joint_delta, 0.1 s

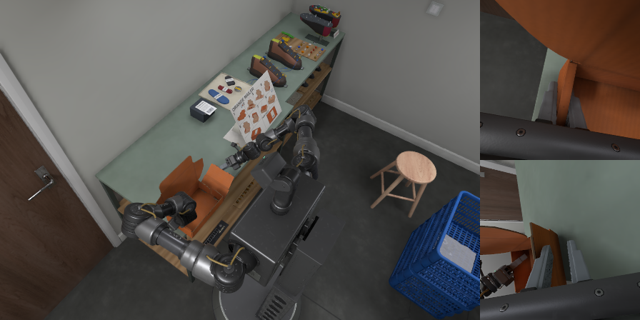R joints 69 66 -111 118 1 -9 -49, 488 -237 78, 52 66 -54, 2 -64 -77, 22. L joints 89 10 -123 114 -67 -43 15, 501 119 30, 50 1 -86, 3 -100 0, 9. Torso joints 744. Base. Camera -88 520 1443, 31 -52 -80, -81 -58 6

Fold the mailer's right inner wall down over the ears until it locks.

R516474515530478441533537 L490496492488504474502498 B500500500
